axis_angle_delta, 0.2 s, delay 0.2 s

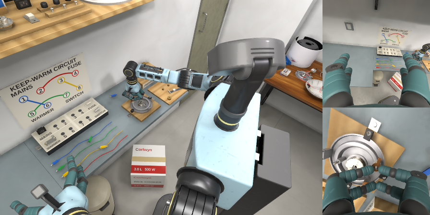R 524 -384 45, -6 -2 -100, 99 11 -6, 6, tips 19 -11 109, 19 11 109, -19 6 108, -19 -6 108. L 384 315 487, 81 -37 -46, -35 -93 12, 112, tips 19 66 131, 19 -66 131, -19 -66 131, -19 66 131. Base. Camera 124 412 976, 18 -64 -75, -93 -36 8

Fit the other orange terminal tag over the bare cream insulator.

right position: 0.0 0.0 -0.6; gripper: 0.0; thumb: 0.0 0.3 -0.2; index: 0.0 -0.5 -0.3; middle: 0.0 -0.2 -0.1; ring: 0.0 0.2 -0.1
left position: 0.0 0.0 0.0; rotation: 0.05 -1.00 -0.05 0.1
base: 0.0 0.0 0.0
